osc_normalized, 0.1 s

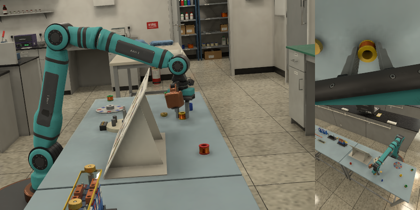R 708 -226 17, 0 0 -100, 87 -50 0, 34. Base. Camera 420 -1960 488, 10 97 -23, 99 -12 -8

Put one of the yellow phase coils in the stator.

[-0.003, 0.000, 0.063, 0.000, 0.000, 0.000, 0.57, 0.000, 0.000, 0.000]
